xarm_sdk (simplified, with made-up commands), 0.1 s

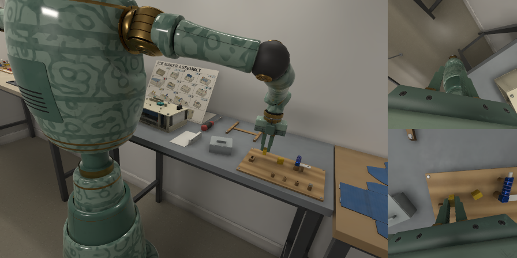R 365 -548 916, 0 -1 -100, 16 -99 1, 13. L 254 387 1023, 0 0 -100, 61 -79 0, 38. Base. Camera -461 -666 1332, 80 43 -42, 50 -86 7
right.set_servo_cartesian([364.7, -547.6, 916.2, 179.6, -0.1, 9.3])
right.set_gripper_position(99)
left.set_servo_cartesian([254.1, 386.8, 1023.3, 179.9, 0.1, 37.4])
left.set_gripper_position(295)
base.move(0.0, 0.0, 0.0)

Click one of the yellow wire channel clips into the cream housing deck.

right.set_servo_cartesian([370.5, -506.5, 946.8, 180.3, 0.1, 8.3])
right.set_gripper_position(0)
left.set_servo_cartesian([254.0, 387.2, 1023.2, 179.9, 0.1, 37.4])
